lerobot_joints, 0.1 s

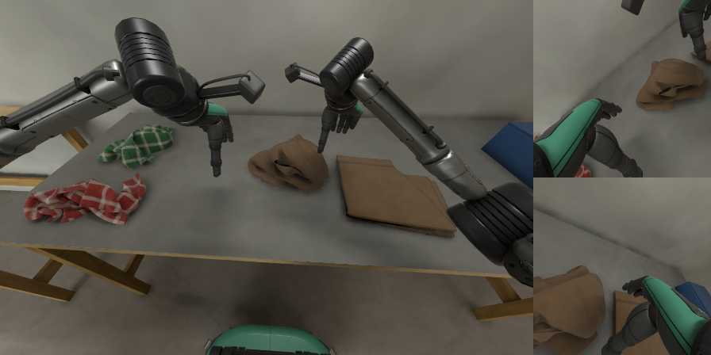R joints 74 27 -49 99 28 -111 69, 591 -142 166, 0 0 -100, 87 -50 0, 96, tips 15 -12 123, 21 106 124, 4 106 125, -13 107 122, -28 104 102. L joints 89 50 -64 127 59 -97 68, 474 120 198, 0 0 -100, -100 0 0, 96, tips 15 12 123, 21 -106 124, 4 -106 125, -13 -107 122, -28 -104 102. Torso joints 199. Base. Head 3 36. Camera 165 5 446, 69 4 -72, 5 -100 -1
{"right_j1.pos": 73.9, "right_j2.pos": 26.9, "right_j3.pos": -48.9, "right_j4.pos": 98.7, "right_j5.pos": 27.7, "right_j6.pos": -111.5, "right_j7.pos": 69.4, "right_grip.pos": 100, "right_thumb_x.pos": 15.0, "right_thumb_y.pos": -12.0, "right_thumb_z.pos": 123.1, "right_index_x.pos": 21.1, "right_index_y.pos": 105.7, "right_index_z.pos": 124.2, "right_middle_x.pos": 4.0, "right_middle_y.pos": 106.3, "right_middle_z.pos": 125.3, "right_ring_x.pos": -12.5, "right_ring_y.pos": 106.7, "right_ring_z.pos": 121.6, "right_little_x.pos": -28.2, "right_little_y.pos": 104.4, "right_little_z.pos": 102.2, "left_j1.pos": 89.5, "left_j2.pos": 50.5, "left_j3.pos": -63.5, "left_j4.pos": 127.3, "left_j5.pos": 59.4, "left_j6.pos": -96.7, "left_j7.pos": 68.0, "left_grip.pos": 100, "left_thumb_x.pos": 15.1, "left_thumb_y.pos": 12.0, "left_thumb_z.pos": 123.1, "left_index_x.pos": 21.1, "left_index_y.pos": -105.7, "left_index_z.pos": 124.2, "left_middle_x.pos": 4.0, "left_middle_y.pos": -106.2, "left_middle_z.pos": 125.3, "left_ring_x.pos": -12.5, "left_ring_y.pos": -106.9, "left_ring_z.pos": 121.5, "left_little_x.pos": -28.1, "left_little_y.pos": -104.4, "left_little_z.pos": 102.2, "t1.pos": 199.0, "forward.pos": 0.0, "left.pos": 0.0, "turn_left.pos": 0.0, "pan.pos": 3.0, "tilt.pos": 35.9}

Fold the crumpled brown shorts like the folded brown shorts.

{"right_j1.pos": 72.5, "right_j2.pos": 26.8, "right_j3.pos": -49.6, "right_j4.pos": 98.6, "right_j5.pos": 26.5, "right_j6.pos": -110.8, "right_j7.pos": 70.8, "right_grip.pos": 100, "right_thumb_x.pos": 14.9, "right_thumb_y.pos": -12.0, "right_thumb_z.pos": 123.1, "right_index_x.pos": 21.1, "right_index_y.pos": 105.6, "right_index_z.pos": 124.3, "right_middle_x.pos": 3.9, "right_middle_y.pos": 106.3, "right_middle_z.pos": 125.3, "right_ring_x.pos": -12.6, "right_ring_y.pos": 106.7, "right_ring_z.pos": 121.6, "right_little_x.pos": -28.2, "right_little_y.pos": 104.3, "right_little_z.pos": 102.2, "left_j1.pos": 89.5, "left_j2.pos": 50.4, "left_j3.pos": -63.5, "left_j4.pos": 127.3, "left_j5.pos": 59.4, "left_j6.pos": -96.7, "left_j7.pos": 68.0, "left_grip.pos": 100, "left_thumb_x.pos": 15.1, "left_thumb_y.pos": 12.0, "left_thumb_z.pos": 123.1, "left_index_x.pos": 21.1, "left_index_y.pos": -105.7, "left_index_z.pos": 124.2, "left_middle_x.pos": 4.0, "left_middle_y.pos": -106.2, "left_middle_z.pos": 125.3, "left_ring_x.pos": -12.5, "left_ring_y.pos": -106.9, "left_ring_z.pos": 121.5, "left_little_x.pos": -28.1, "left_little_y.pos": -104.4, "left_little_z.pos": 102.2, "t1.pos": 199.0, "forward.pos": 0.0, "left.pos": 0.0, "turn_left.pos": 0.0, "pan.pos": 3.0, "tilt.pos": 35.9}
